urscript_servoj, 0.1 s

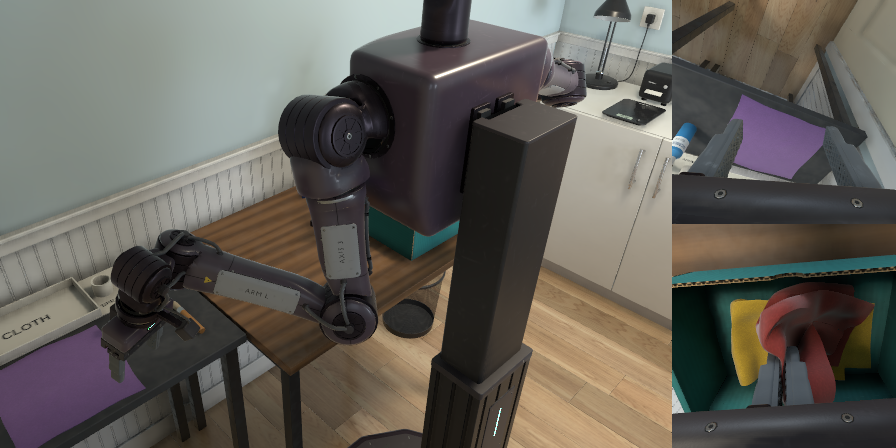R joints 4 70 -30 99 -63 -29 98, 368 -418 871, 8 -8 -99, 0 100 -8, 3. L joints -13 -3 49 124 64 -107 -87, 235 501 990, 27 10 -96, -35 94 -1, 72. Torso joints 870. Base. Camera -505 721 1720, 62 -56 -55, -67 -74 0
servoj([0.0661, 1.2133, -0.5271, 1.7202, -1.0952, -0.5138, 1.7102]) # right
rq_move(247) # right
servoj([-0.2258, -0.0603, 0.8509, 2.1689, 1.1148, -1.8704, -1.5267]) # left
rq_move(88) # left
set_torso([0.870])
set_base([0.000, 0.000, 0.0000])

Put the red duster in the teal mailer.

servoj([0.0554, 1.2415, -0.5087, 1.7743, -1.1133, -0.5013, 1.7565]) # right
rq_move(255) # right
servoj([-0.2248, -0.0609, 0.8530, 2.1682, 1.1152, -1.8706, -1.5295]) # left
set_base([0.000, 0.000, 0.0001])
